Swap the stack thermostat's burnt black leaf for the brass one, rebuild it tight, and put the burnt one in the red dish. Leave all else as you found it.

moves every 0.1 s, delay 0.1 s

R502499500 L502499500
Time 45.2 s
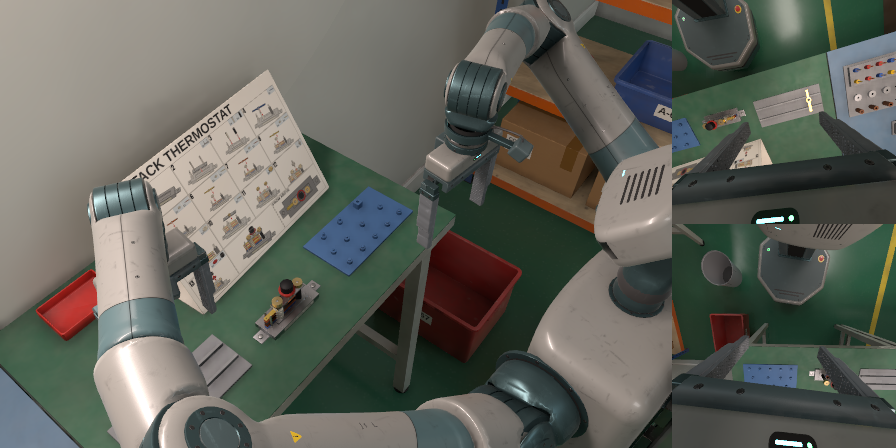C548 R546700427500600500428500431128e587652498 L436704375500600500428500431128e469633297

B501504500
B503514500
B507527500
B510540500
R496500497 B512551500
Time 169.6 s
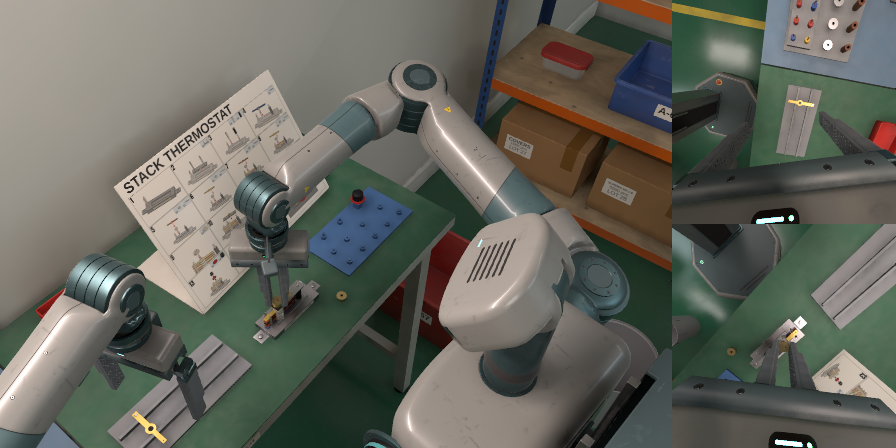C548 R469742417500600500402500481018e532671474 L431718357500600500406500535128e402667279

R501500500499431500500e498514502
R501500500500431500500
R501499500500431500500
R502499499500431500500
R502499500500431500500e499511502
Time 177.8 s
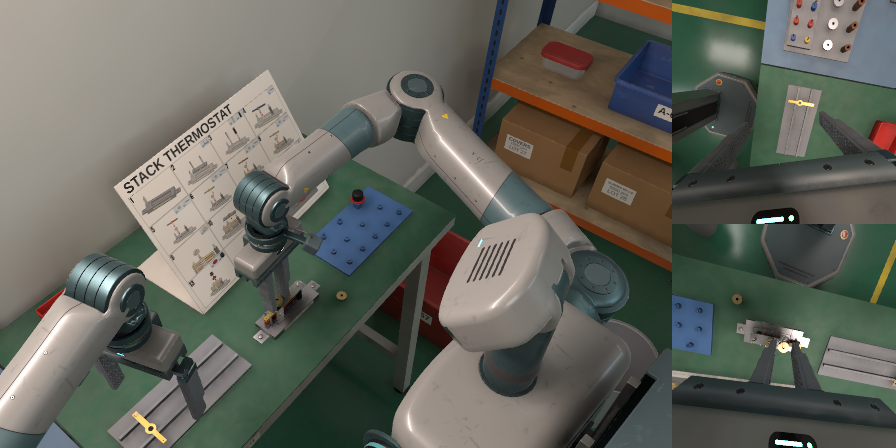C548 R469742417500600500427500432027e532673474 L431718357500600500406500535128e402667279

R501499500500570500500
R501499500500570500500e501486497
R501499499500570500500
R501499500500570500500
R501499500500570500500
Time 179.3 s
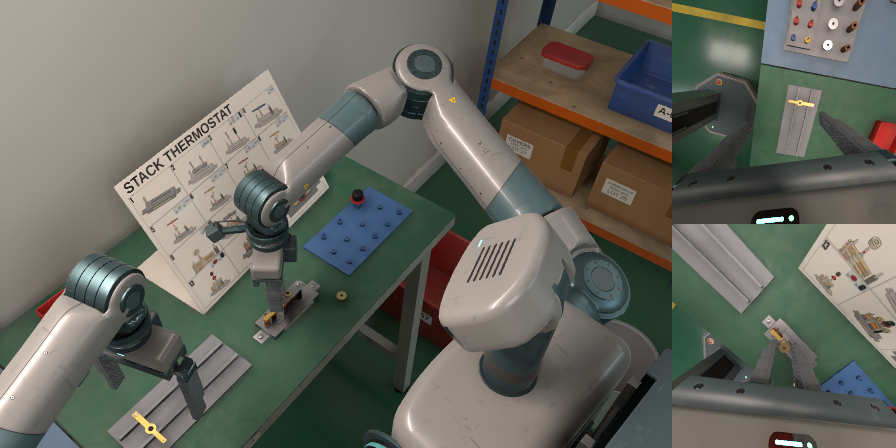C548 R469742417500600500503500600027e534660471 L431718357500600500406500535128e402667279

hold
hold
hold
R501499500500489500500
R501499500500467500492e499507502
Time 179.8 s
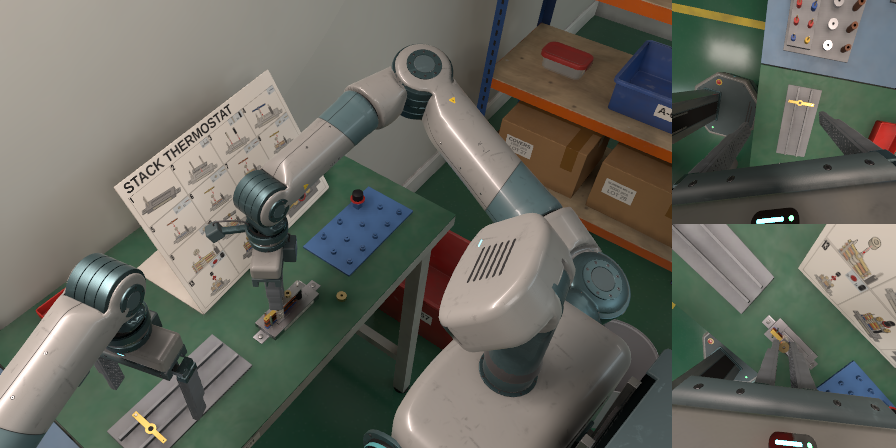C548 R469742417500600500502500600018e534660471 L431718357500600500406500535128e402667279

R502499500500446501500
R502499500500435501500
R502499500500431500500
R501499500500430500500e497517504
R501500500500430500500
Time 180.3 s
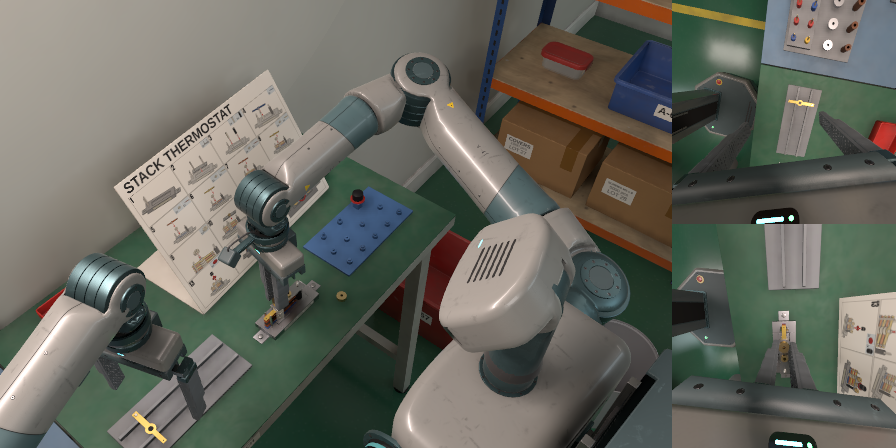C548 R470742417500600500427500568018e533665473 L431717357500600500406500535128e402667279

R501500499500430500500
R502499500500430500500
R501499500500430500500e498514503
R501499500500430500500
R501499500500430500500
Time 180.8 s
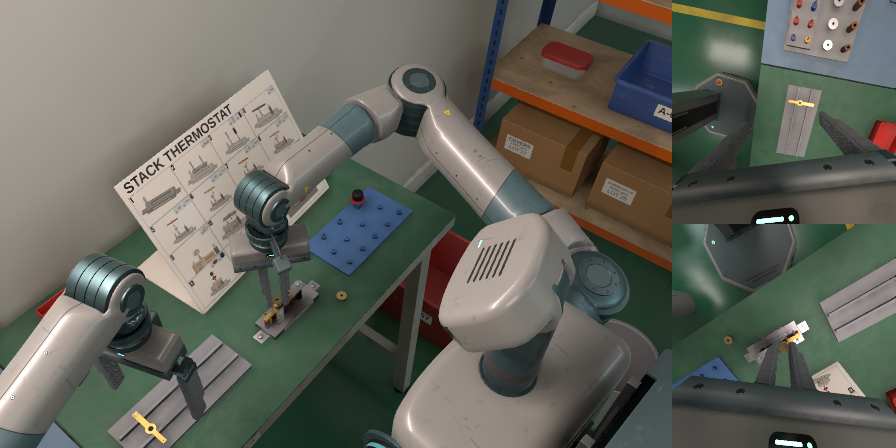C548 R469742417500600500405500469018e532672474 L431717357500600500406500535128e402667279

R501499500500430500500
R501499500500431500500e499511502
R501499500500431500500
R501499500500430501500
R501499499500430500500
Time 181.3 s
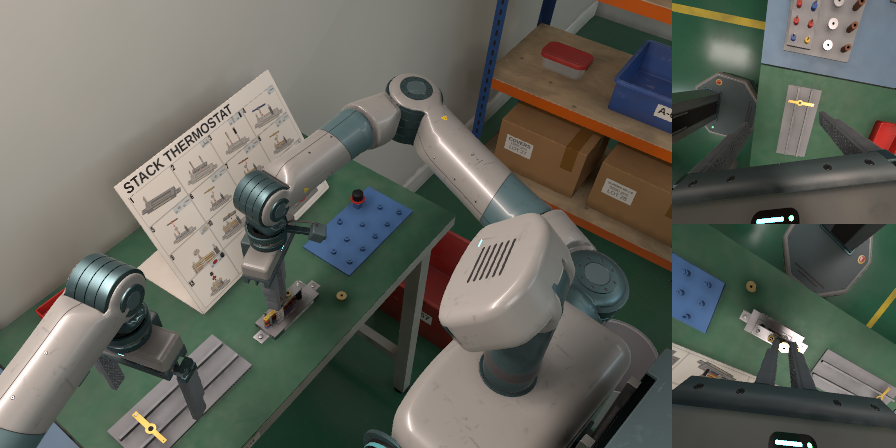C548 R469742417500600500491500400018e531678475 L431718357500600500406500535128e402667279

R502498500500445500500
R502495500500468500500
R502491500
R501490500
R501492500
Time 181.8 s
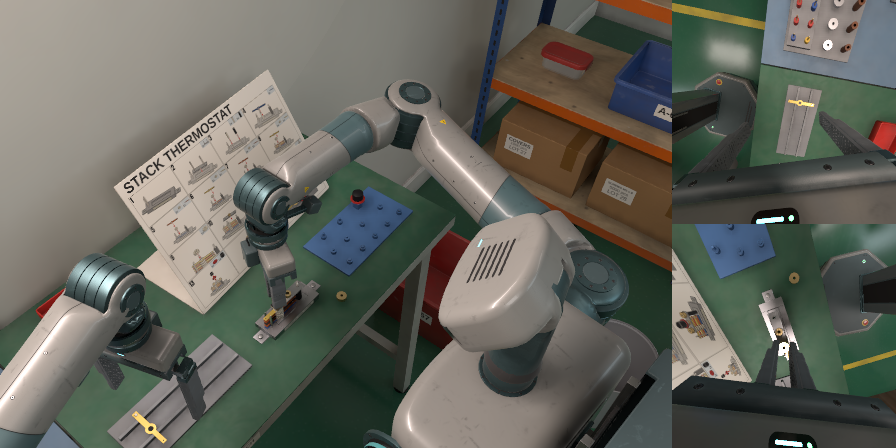C548 R470740417500600500540500408018e531680475 L431718357500600500406500535128e402667279

R501495500
hold
hold
hold
R508499500500510500500e506495503
R514499501500522500500
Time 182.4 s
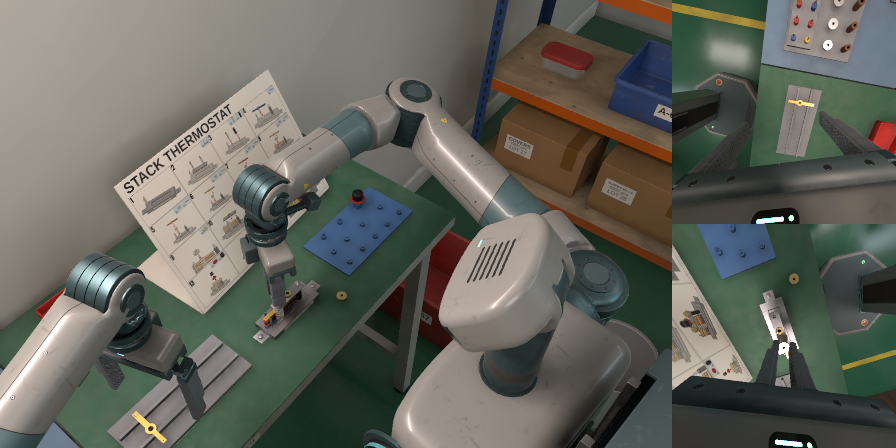C548 R469738417500600500539500408018e531679475 L431718357500600500406500535128e402667279

R520499502500539500500
R522499503500551500500
R523499503500559500500
R523499503500562500500e518487507
R523499502499562500500e518486506
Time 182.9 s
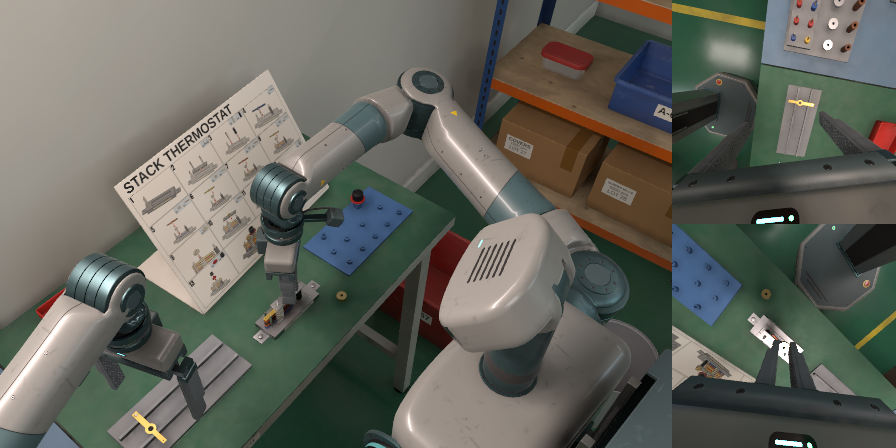C548 R478738418500600500473500404018e538674478 L431717357500600500406500535128e402667279

R523499502499562500500e518485505
R523500502499562500500
R522502503500563499500
R521505502500562499500
R518510502500562499500e512492503
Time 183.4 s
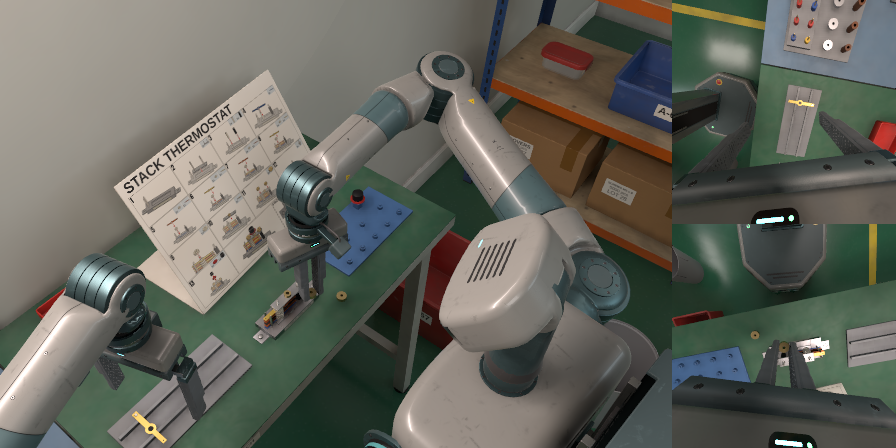C548 R486739419500600500410500457018e545669480 L431718357500600500406500535128e402667279

R513514501500562500500
R509518501500561500500
R505520500500552500500
R503521500500540500500
R501521500500524500500
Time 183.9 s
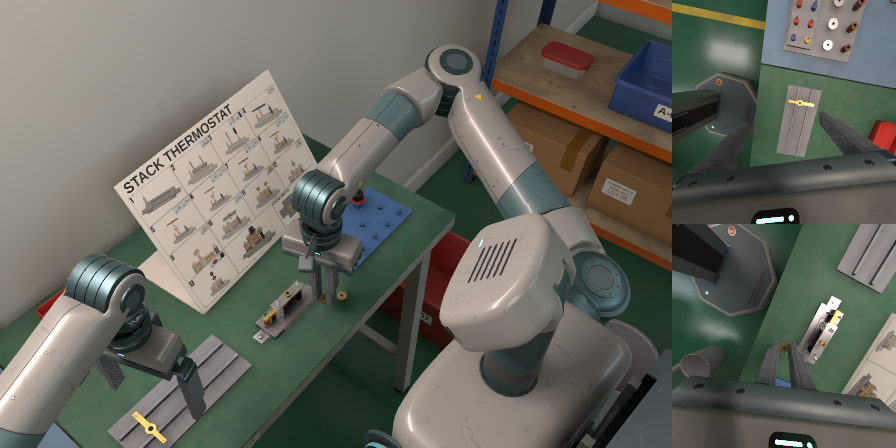C548 R491746420500600500414500550018e548668481 L431718357500600500406500535128e402667279

R501521500e497510502
R501518500
R501515499
R502509499
hold
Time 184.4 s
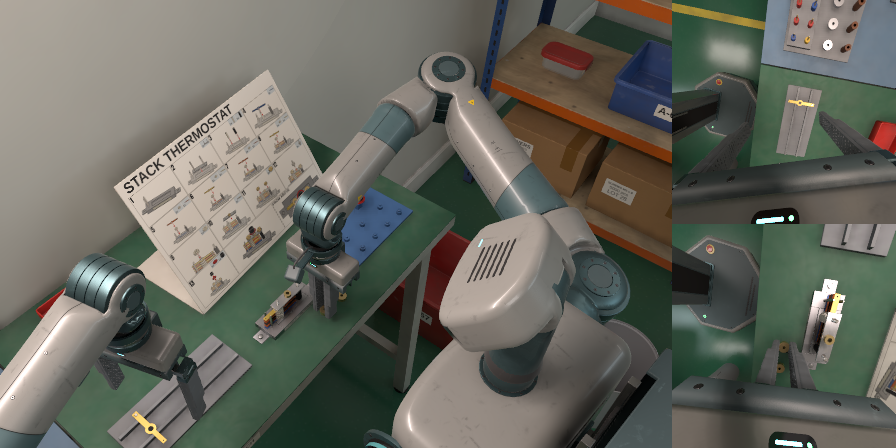C548 R491755420501600500422501563018e547672482 L431718357500600500406500535128e402667279

R501500500
hold
hold
R501500500500500501511
hold
hold
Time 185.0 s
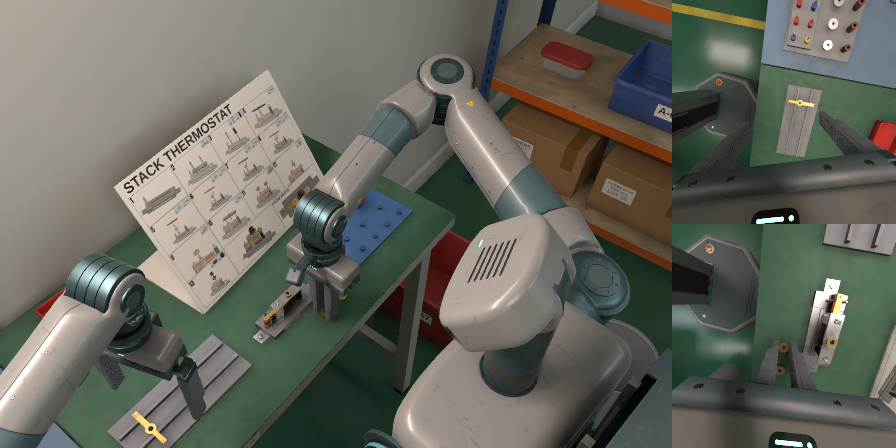C548 R491755420500600500422500563029e547672482 L431718357500600500406500535128e402667279

hold
R501495500
R501488500
R501475500500500500504
R499463500
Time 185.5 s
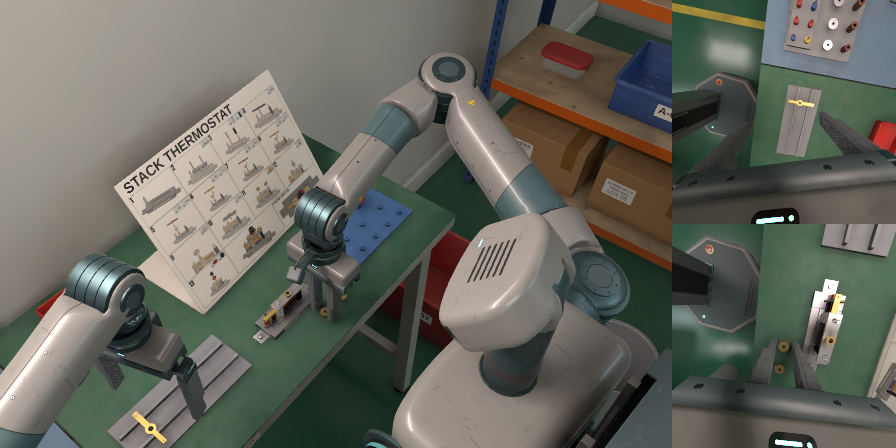C548 R491753420500600500422500563029e547671482 L431718357500600500406500535128e402667279

R490459502
R473465505
R461479508e480491488
R455496508
R464508507
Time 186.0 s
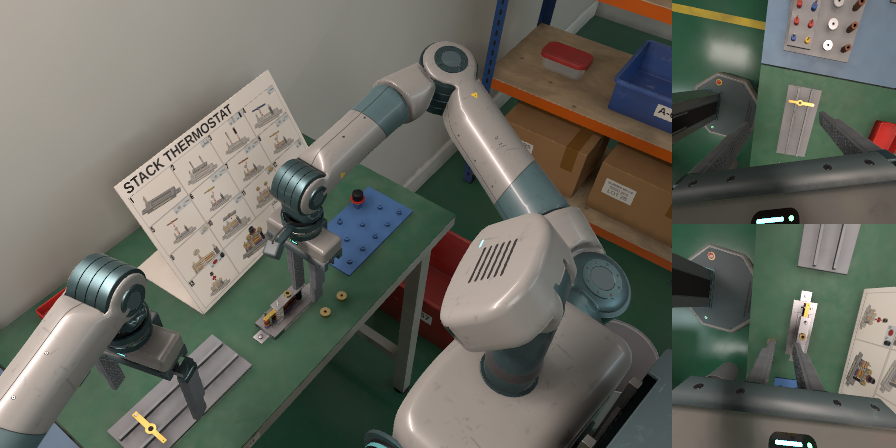C548 R479740422500600499422500563033e543664478 L431718357500600500406500535128e402667279

R480514504
R493513502
R500510500
R501506499
R501503500
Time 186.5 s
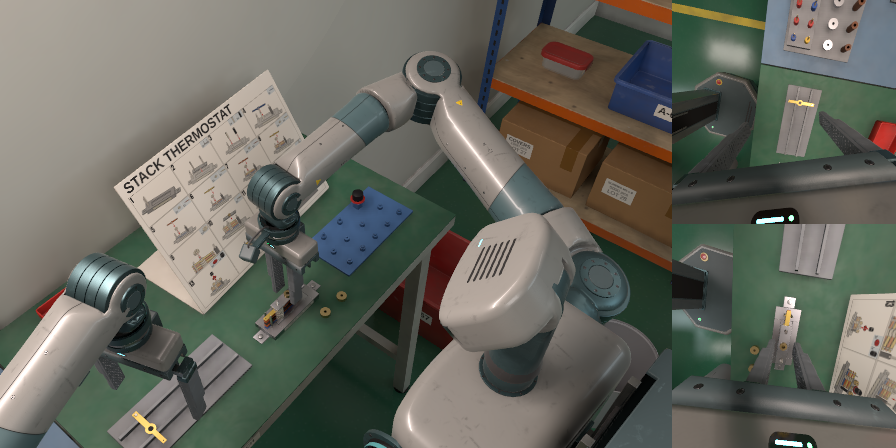C548 R474745423500600500422500563033e539667477 L431717357500600500406500535128e402667279

R501501500
hold
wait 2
R501499499500501500500
R501499497500501500477
hold
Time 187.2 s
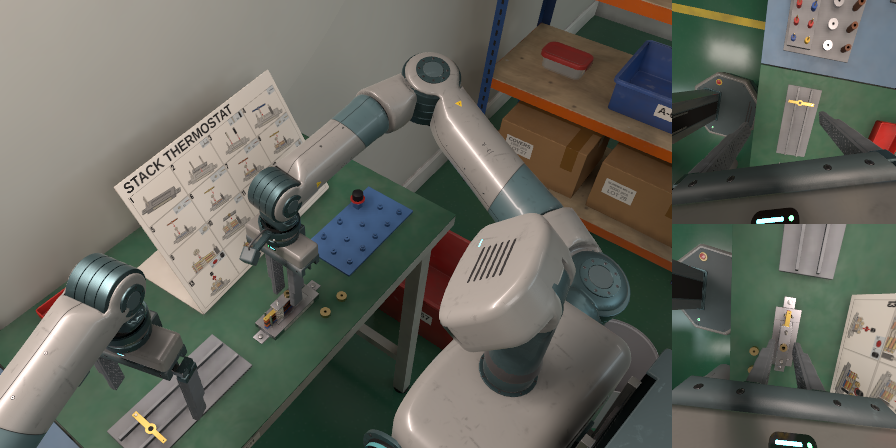C548 R474745422500600500422500563032e539667477 L431718357500600500406500535128e402667279

hold
hold
R501498499
R501493499
R501487498
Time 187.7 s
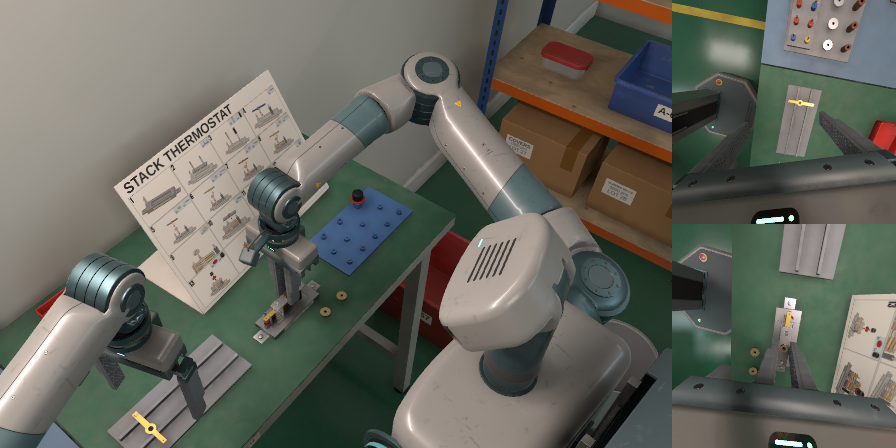C548 R474745422500600500423500563019e538667476 L431718357500600500406500535128e402667279

R502480494
R503478487
R505483469
R506493453e476486480
R507511448e470496479
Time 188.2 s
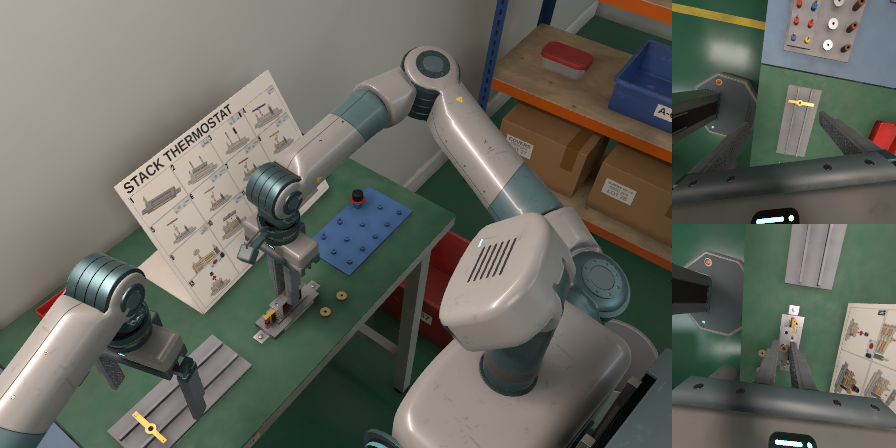C548 R475738413500600500423500563019e535662472 L431717357500600500406500535128e402667279

R507525454
R506539471
R504545487
R502539497
R501528500
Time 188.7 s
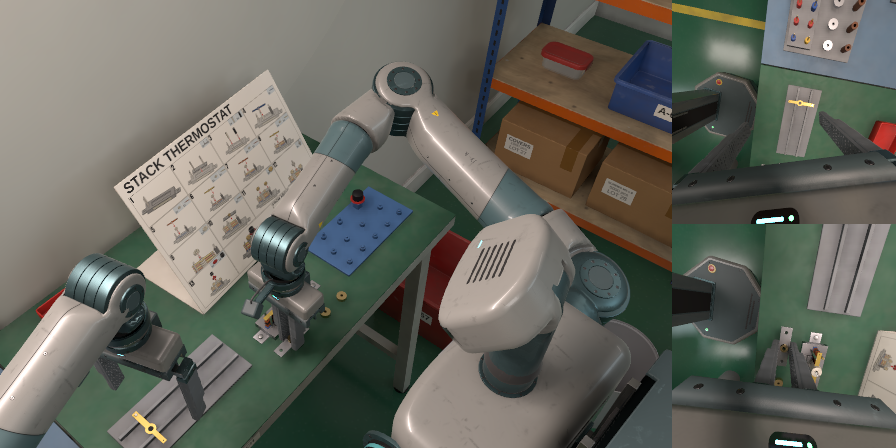C548 R477752401500600500423500563019e526666468 L431718357500600500406500535128e402667279

R501514500
hold
hold
hold
hold
R501500500500500500514
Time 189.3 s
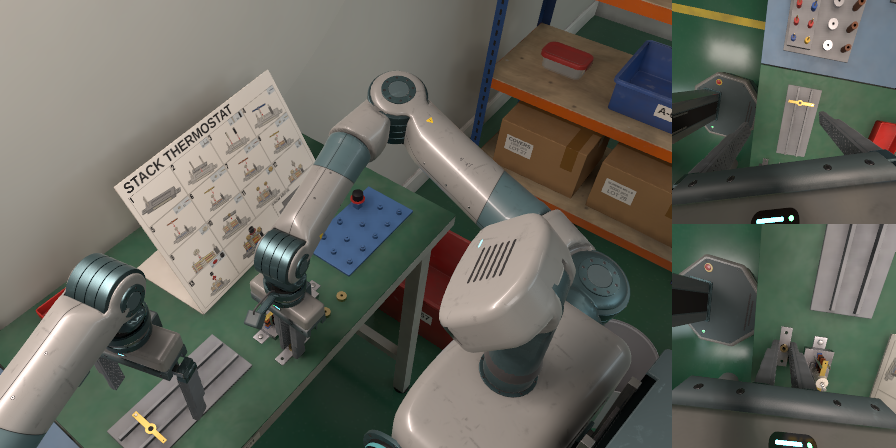C548 R476757401500600500423500563019e524671468 L431718357500600500406500535128e402667279

hold
hold
hold
R501495500
R501488500
R501475500
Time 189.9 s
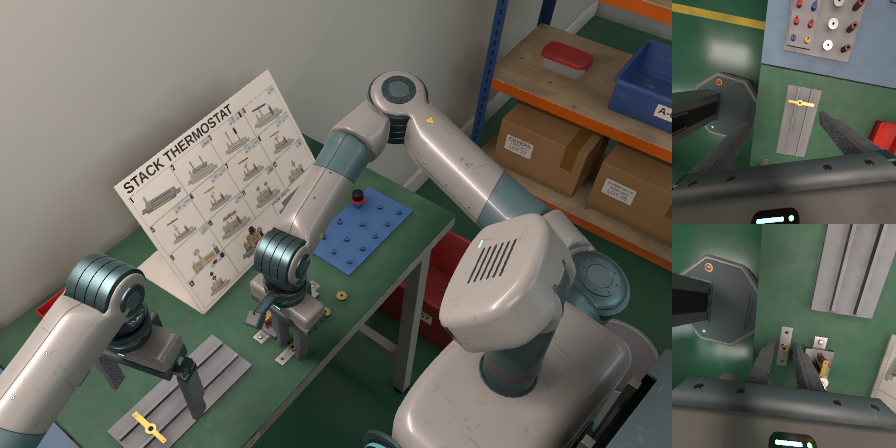C548 R476756401500600500423500563033e525670468 L431718357500600500406500535128e402667279

R501461500
R498455507e512474500
R493455519e516476503
R488467533
R483484543
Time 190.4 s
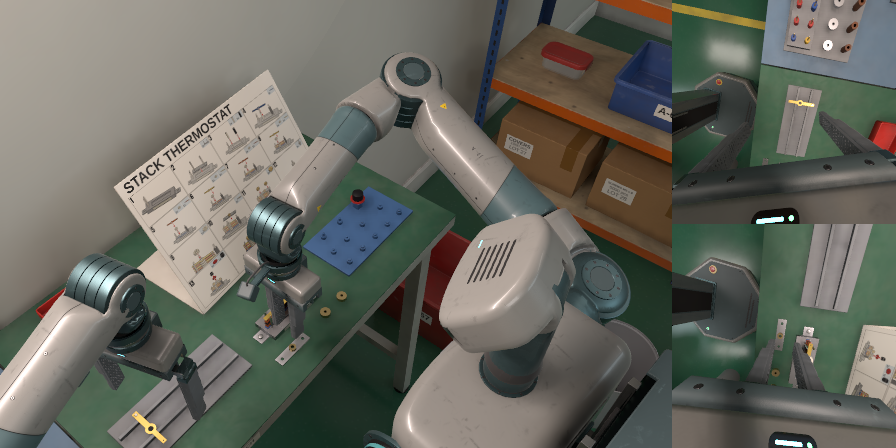C548 R474739406500600500423500563033e530661469 L431717357500600500406500535128e402667279

R484505540
R490523526
R496530512
R500527503
R501518500
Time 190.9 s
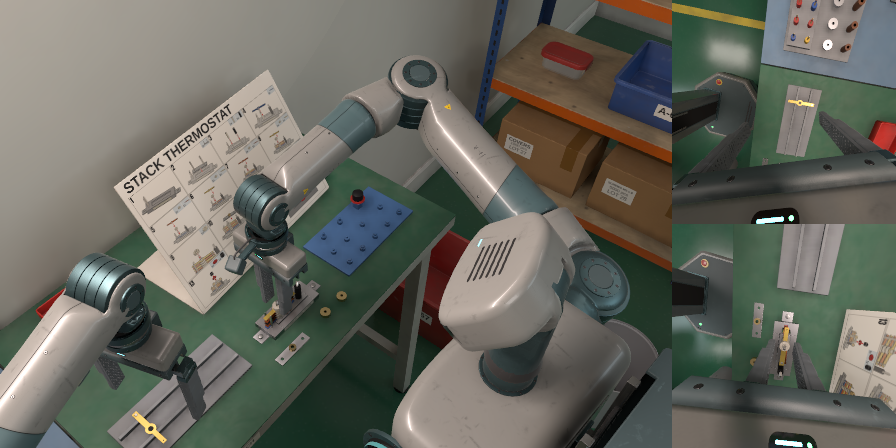C548 R469745417500600500423501563033e533666473 L431718357500600500406500535128e402667279

R502511499
R501506500
R501503500
hold
hold
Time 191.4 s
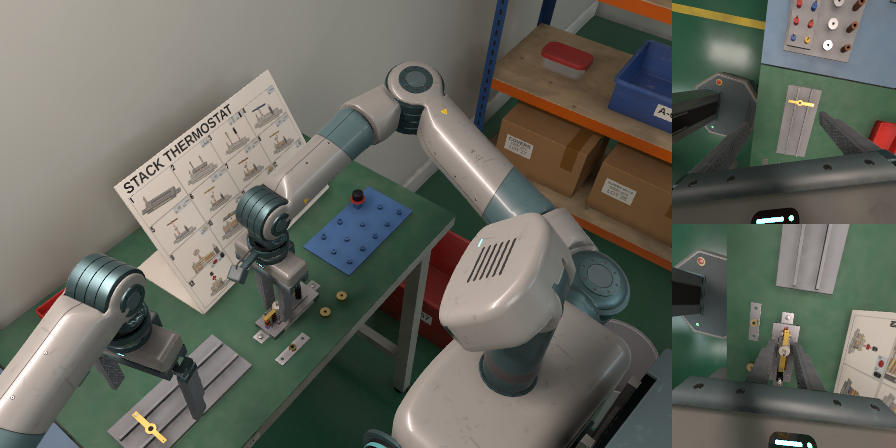C548 R469750417500600500423500563033e532670473 L431717357500600500406500535128e402667279

hold
hold
R501499500500499500476
hold
hold
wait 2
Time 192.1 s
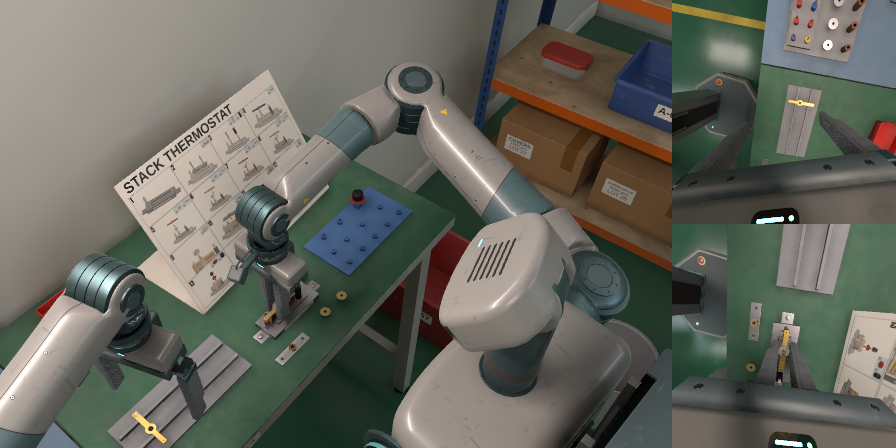C548 R469750417500600500422500563018e532670473 L431718357500600500406500535128e402667279

hold
R501497500
R501494500
R501490500
R502489500
R502487500
R502485500
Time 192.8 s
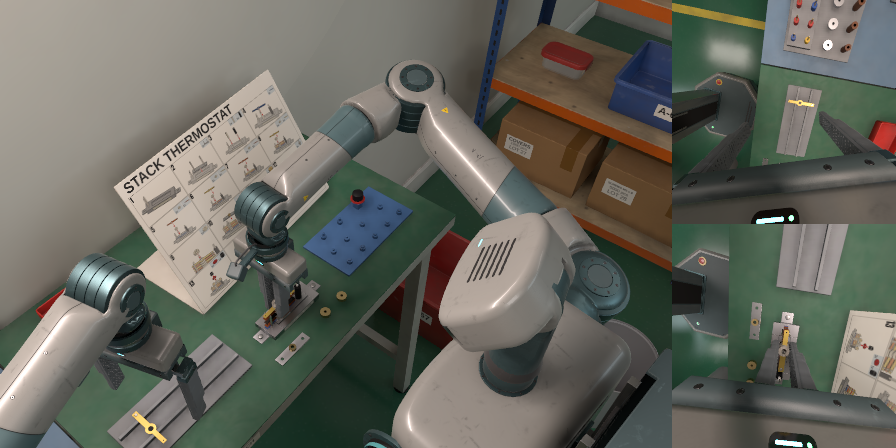C548 R469747417500600500422500563018e532668473 L431718357500600500406500535128e402667279

R501481500
R501480500e503486497
R501480500e502488497
R502486500e502492498
hold
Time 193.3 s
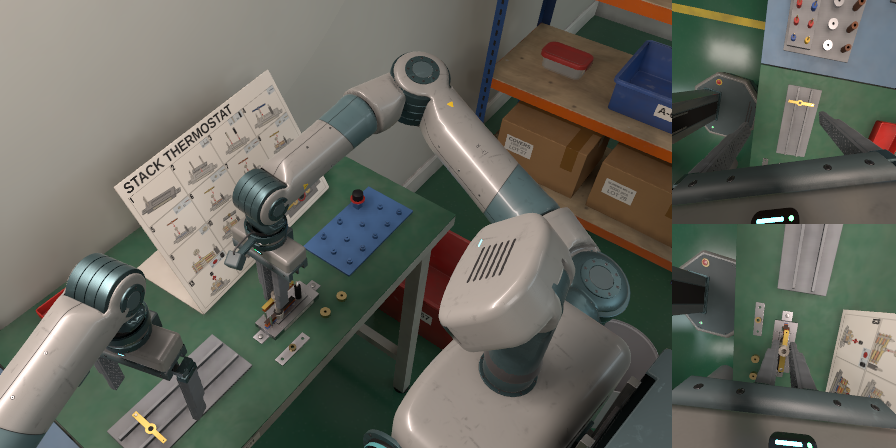C548 R469740417500600500422500563018e533664472 L431718357500600500406500535128e402667279

hold
hold
R504494504 L506501507500501500494
R510490510 L513504516500503500480
R520490522 L522508530500506500500
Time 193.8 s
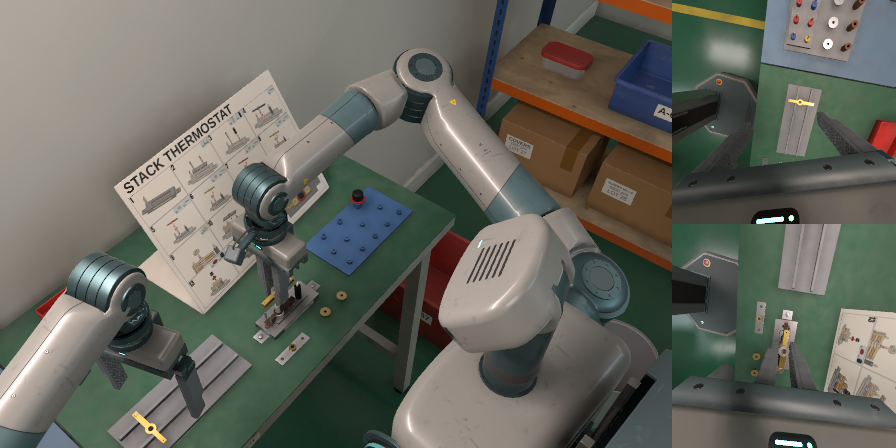C548 R470737418500600500422500563018e535662473 L432718359501600500407501536108e402666282

R530494533 L529512542500508500484
R538496542 L534514550500509500500e498490565
R542497546 L537515553500509500485e501491570
R544497547 L538516554501509500500e504493570
R544498546 L538516554501508500484
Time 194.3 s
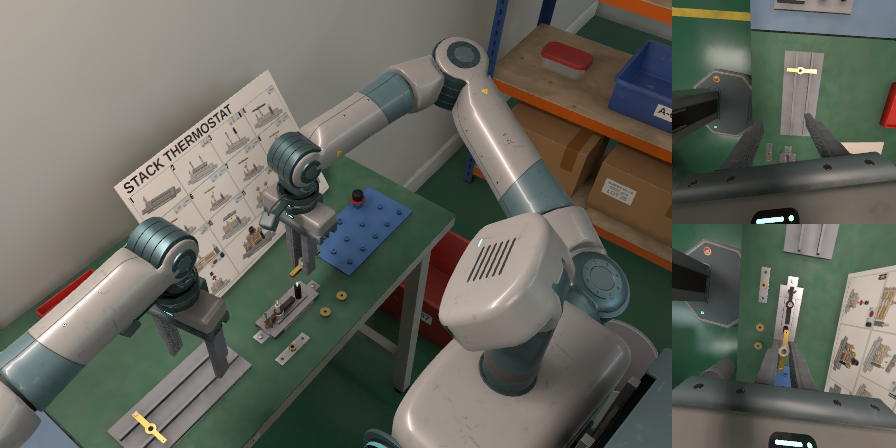C548 R483735434500600500422500563018e551663481 L445724378500600499412501547077e401663302

R544497546 L537516554501508500500
R544498547e559508514 L537516554501509500484
R544497547e560509511 L538516554501509500500
R543497547e557508507 L538516554501509500485
R541497544 L537516554501507500500
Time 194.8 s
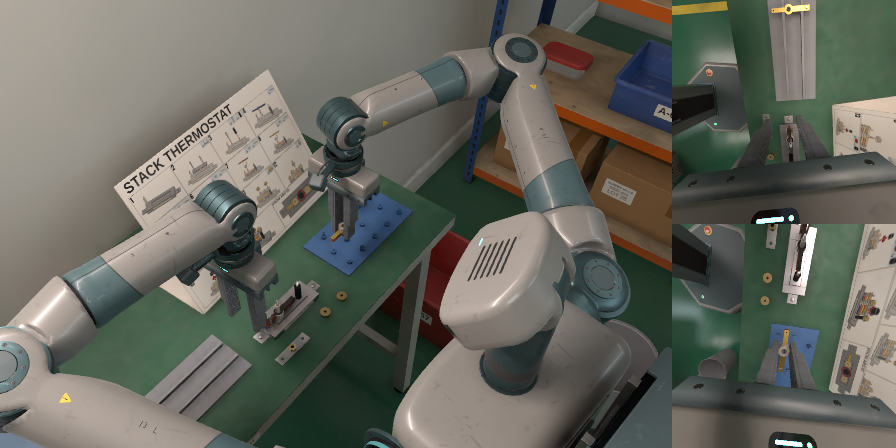C548 R504734457500600500422500563018e583667490 L462732404500600499419501559031e408663340

R538498541 L535517552501505500494
R531498533 L529525542501503500500e522513548
R523498524 L521533530
R512498513 L511533515
L503526505
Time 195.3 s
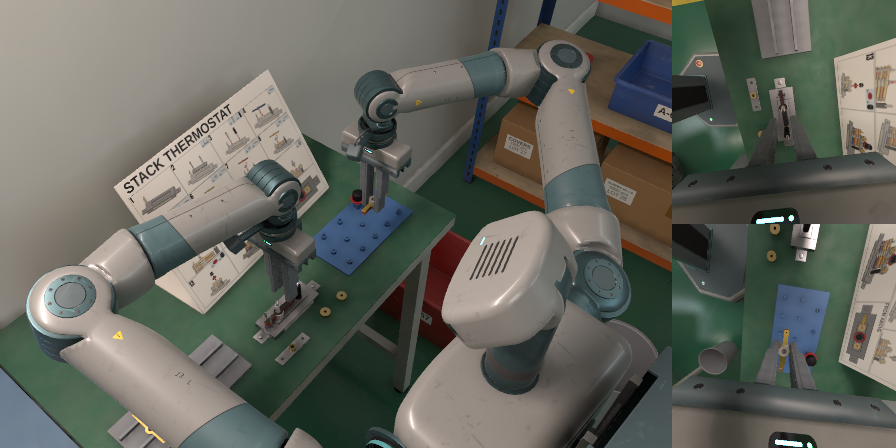C548 R517734471500600500422500563018e599671490 L474744422500600499422501563025e416669360

L500516500
L500509498
L500504499
hold
hold
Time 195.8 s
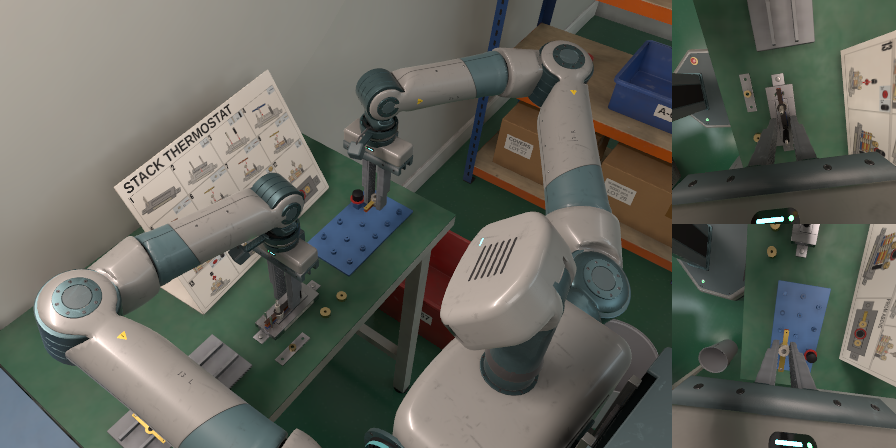C548 R517734472500600500422500563018e599671490 L474749422500600500422500563025e416672361

hold
hold
hold
R500499498 L500499498
R499499497 L499500497
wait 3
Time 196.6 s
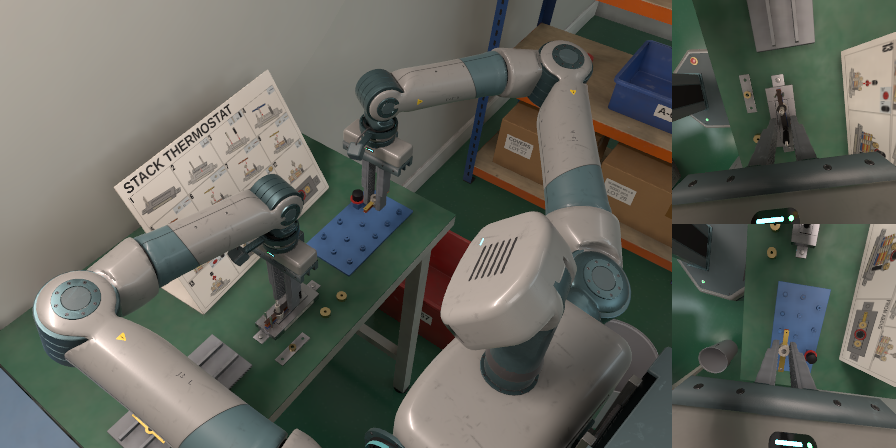C548 R516734471500600500422500563018e599671490 L473749422500600500422500563025e415672360

L500499499
hold
L500500499
L501502499
L501504499
L501505499
L500505499
hold
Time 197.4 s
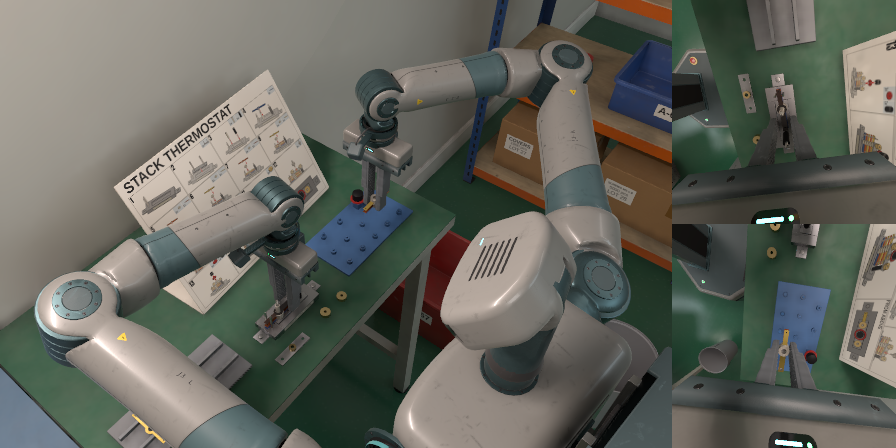C548 R516734471500600500422500563018e599671490 L474751422500600500422500563025e415673361

hold
L500499498
L500499498500500500483
hold
hold
L500499499
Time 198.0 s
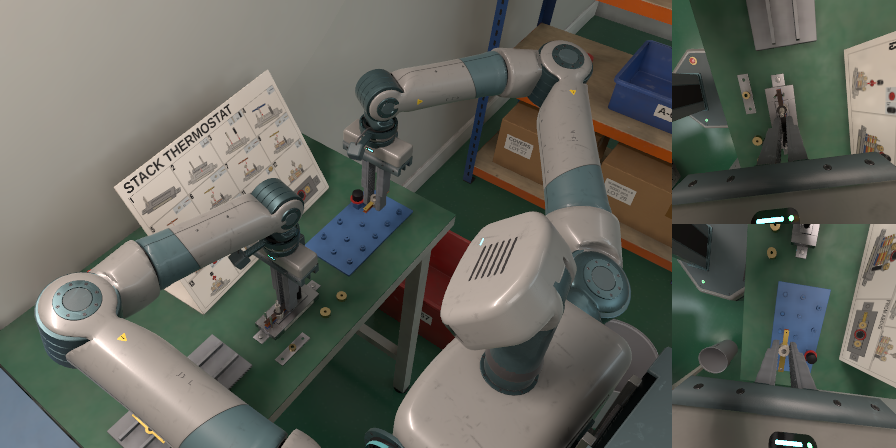C548 R516734471500600500422500563018e599671490 L474751422500600500422500563009e415674361

hold
L500498499
L501495499
L501490499
L501486499
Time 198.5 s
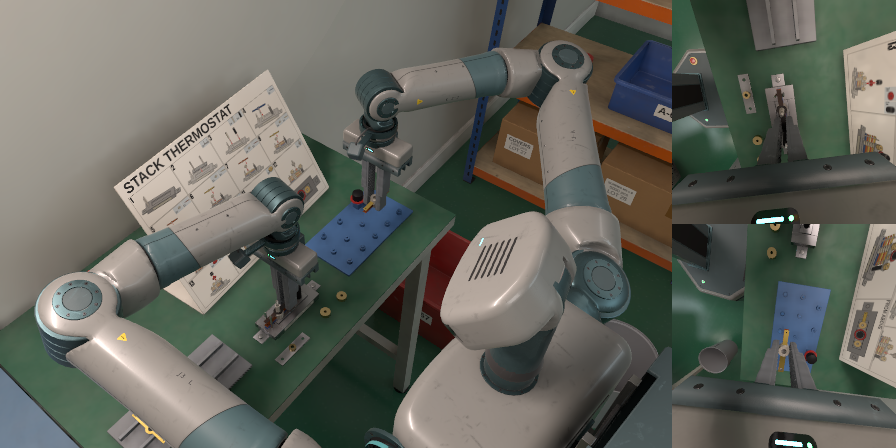C548 R516734471500600500422500563018e599671490 L474750422500600500422500563009e416673361

L500483499
L499478498
L496471497e501483494
L486469493e495484485
L468477486e485491471
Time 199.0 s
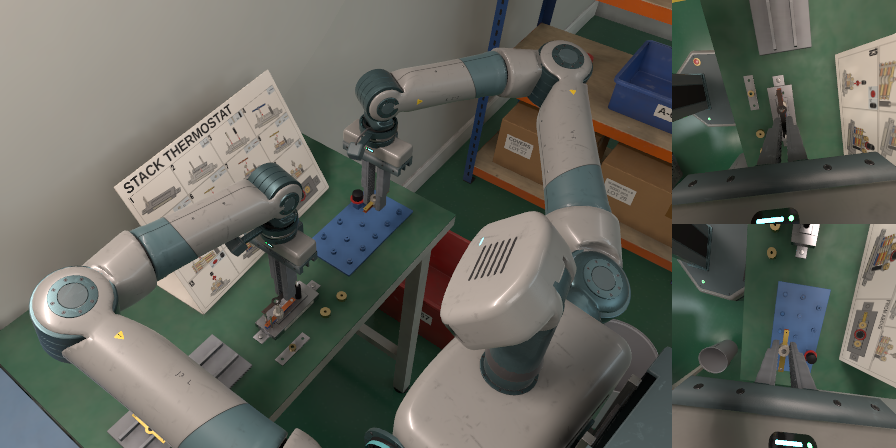C548 R516734471500600500422500563018e599671490 L472740421500600500422500563009e416667358

L450488478e476501458
L440496473e473506451
L437498474
L437499476
L436500481
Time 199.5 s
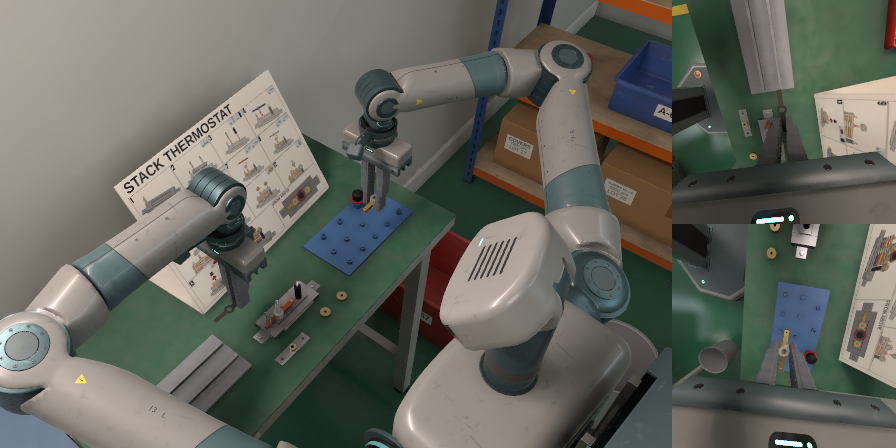C548 R516734471500600500422500563018e599671490 L451737413501600500422500563009e407667342

L434501487
L433502494e490510474
L433503501e494509485
L434505509e497509495
L436507516500501501500e500509507
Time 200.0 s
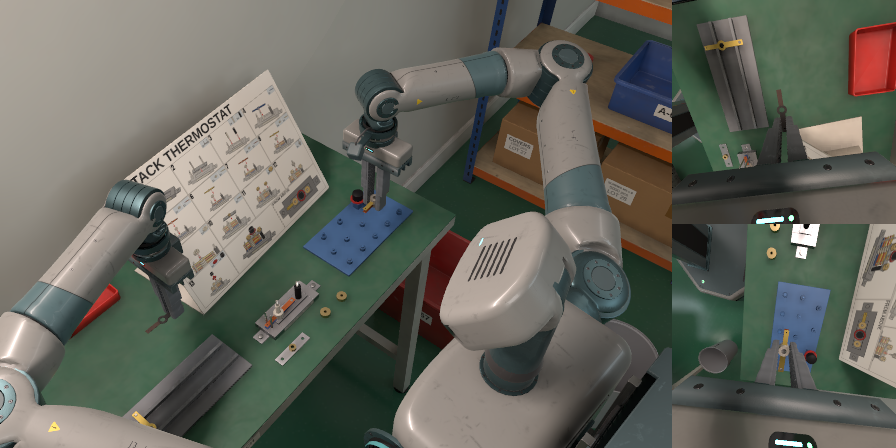C548 R516734471500600500422500563018e599671490 L419738409501600500422501563009e401673326

L437508522
L439508526
L441508527
L443508527
L449506525
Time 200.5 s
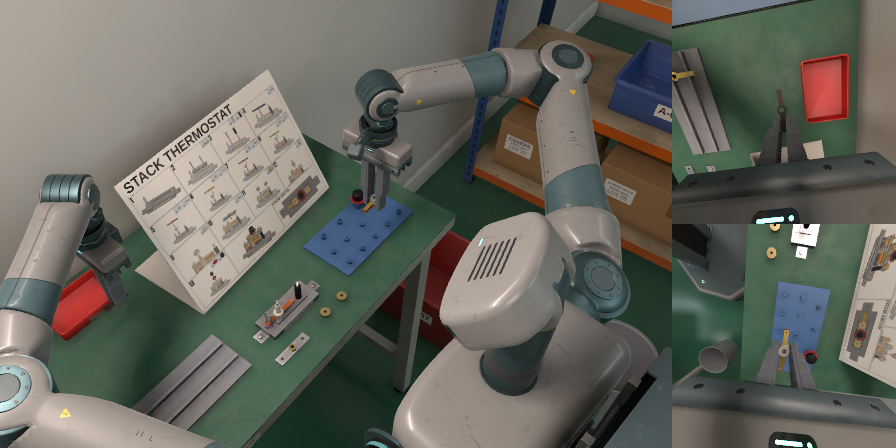C548 R516734471500600500422500563018e599671490 L391742420501600499423502564009e402678336

L460505520e511507533
L474502513e509503524
L487501507e506501514
hold
hold
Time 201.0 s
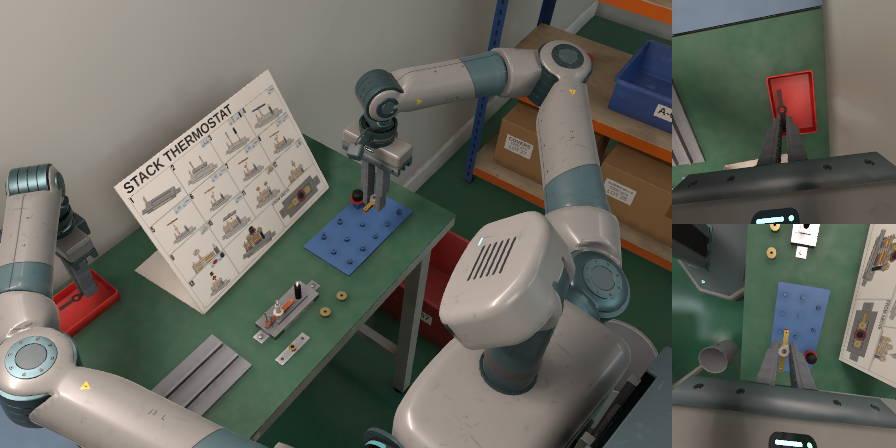C548 R516734471500600500422500563018e599671490 L379744425501600500423501564009e405679344

hold
hold
hold
L501498500
L502498500
hold
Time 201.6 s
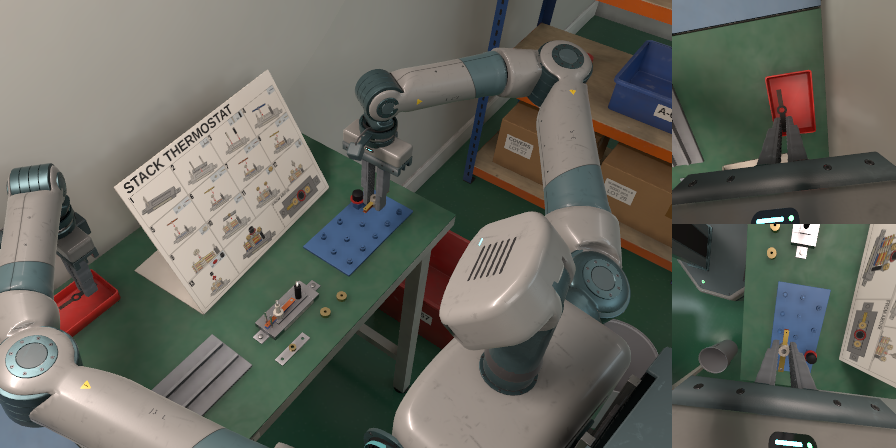C548 R516734471500600500422500563018e599671490 L379744426500600500423500564009e405679344

hold
hold
L500507499
L500515499
L499525499
L499530499
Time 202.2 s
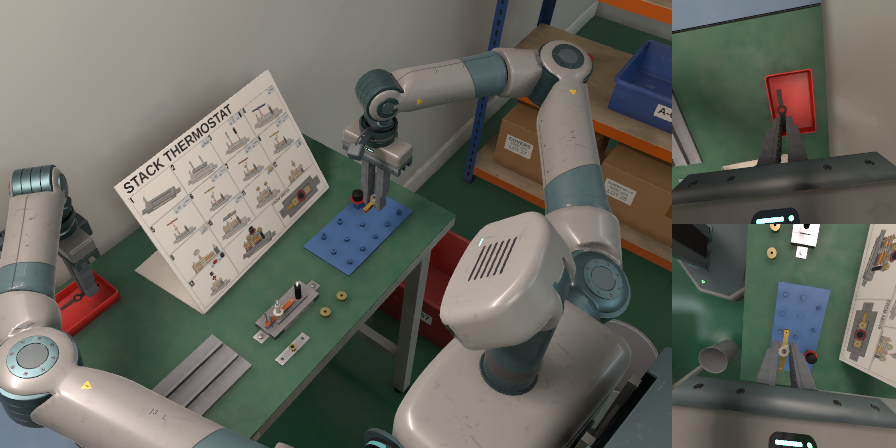C548 R516734471500600500422500563018e599671490 L380747426500600500423500564009e405682344

L500526499
L501520499
hold
hold
hold
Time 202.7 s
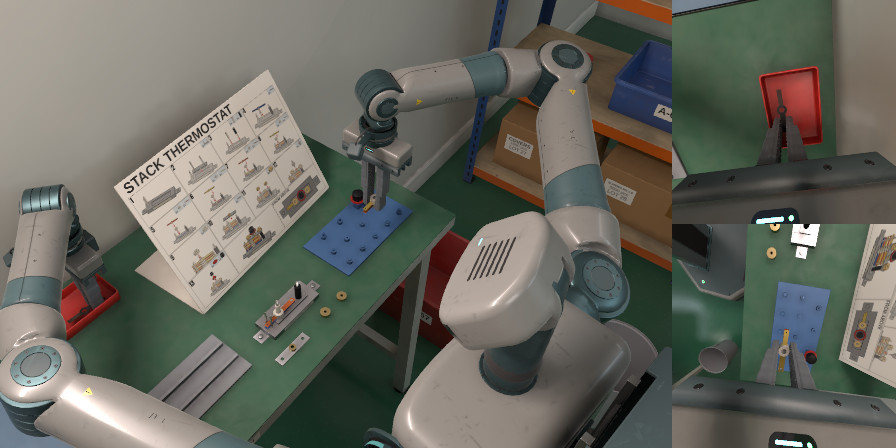C548 R516734471500600500422500563018e599671490 L380756426500600500423500564009e404686344

hold
L500501499500500500508
hold
L500500499
hold
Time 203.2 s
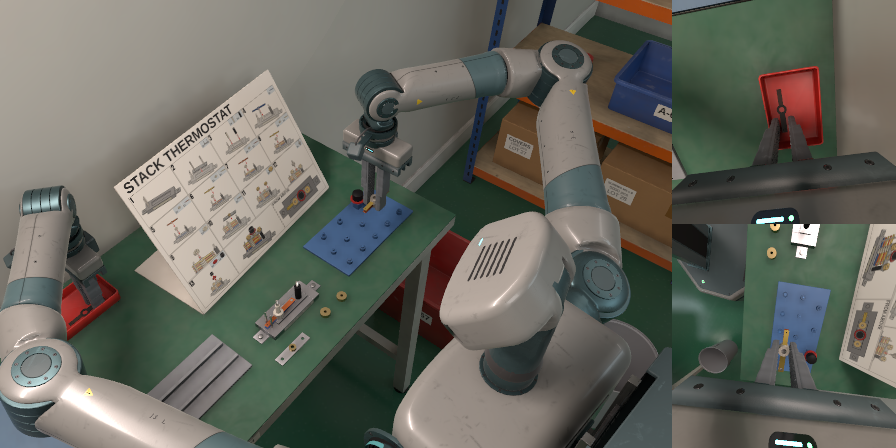C548 R516734471500600500422500563018e599671490 L379756426500600500423500564017e404686344

L500494499
L500485499
L503473495e501485498
L509463487e498479488
L516465473500495500504e492479472
L525477458500487500500e487485455
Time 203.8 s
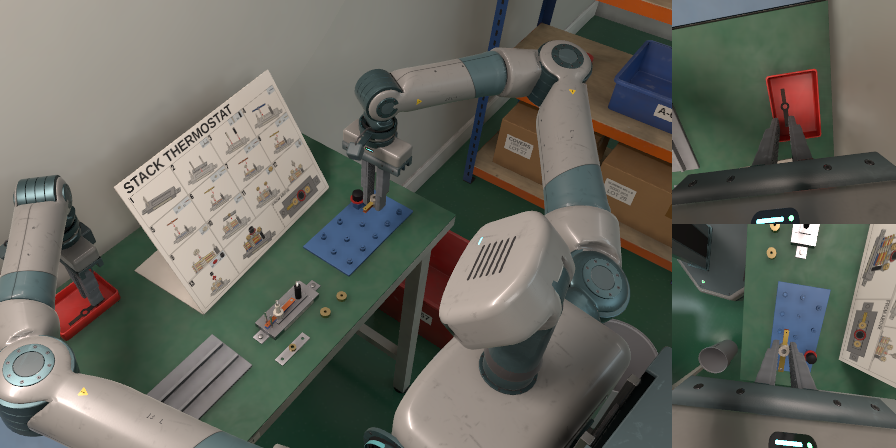C548 R516734471500600500422500563018e599671490 L382746422500600500422500563022e403680339

L531490447500474499503
L534497442500462499500
L536499441500454499500
L536499442500450499500e493496445
L537500442499448499503e496495447
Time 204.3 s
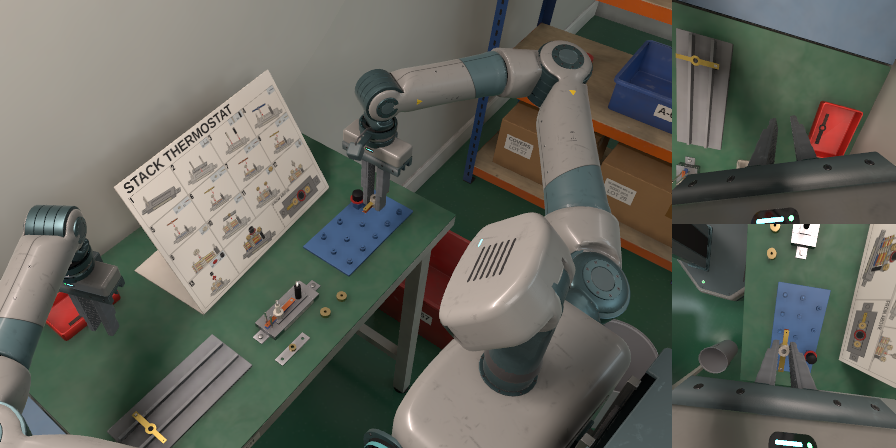C548 R516734471500600500422500563018e599671490 L396743399499600501401499513025e398677313

L536500441499448498500e498497448
L536500441499448498500e500499449
L536500441500448499500e502501448
L536501443499452499500e504501452
L534504445499461499500e505505454
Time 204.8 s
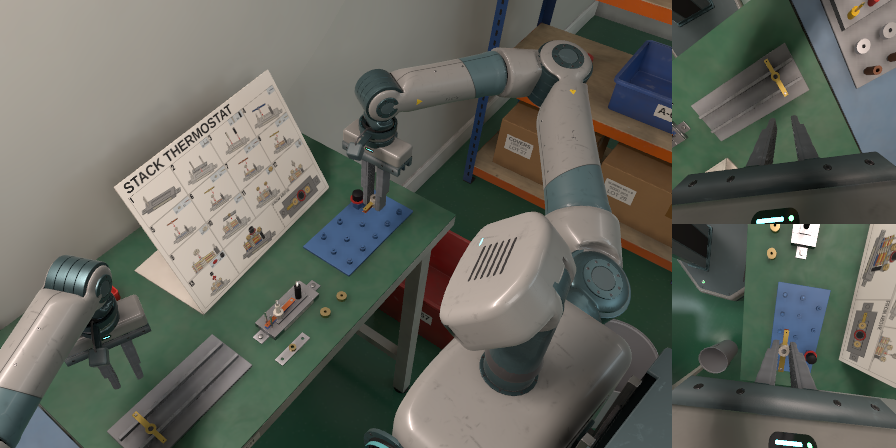C548 R516734471500600500422500563018e599671490 L410743376499600501416500445028e398676294

L528508455499473499500e505506464
L519512470499485499500
L510512484
L505509493
L503505496
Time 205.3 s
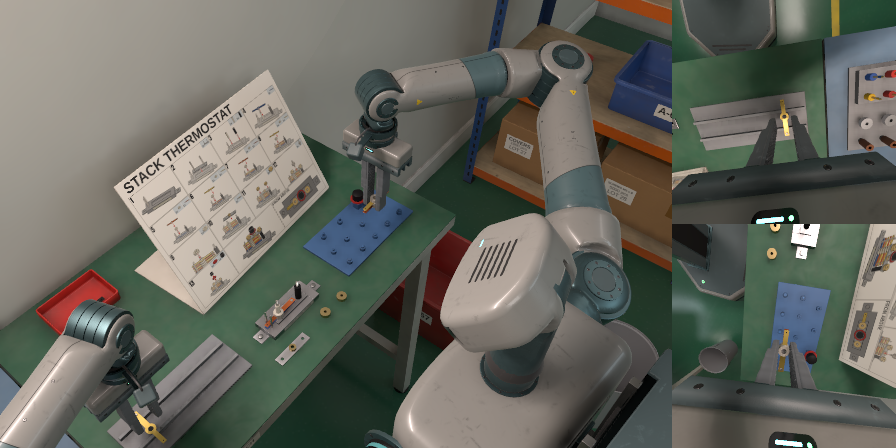C548 R516734471500600500422500563018e599671490 L419747361500600500437500422028e400678279

hold
L502501498
L501500499
hold
hold
hold
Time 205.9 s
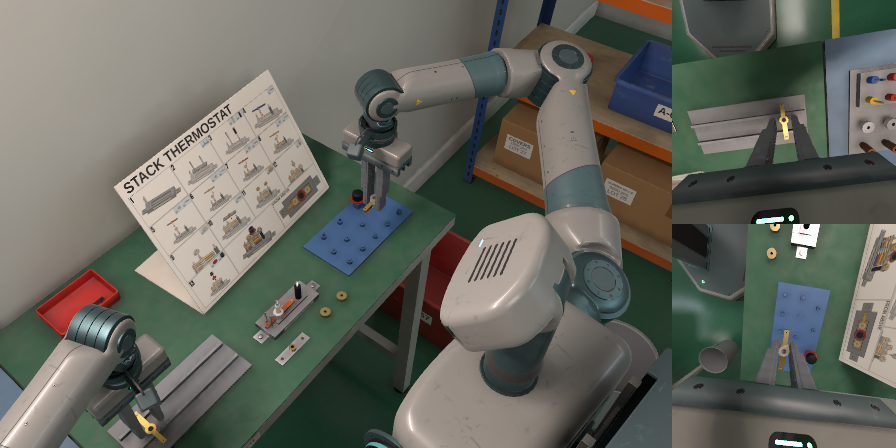C548 R516734471500600500422500563018e599671490 L420749361500600500437500422028e400679278

L498504502
L496510504
L496512504
L498510502
L499507500
L500505500
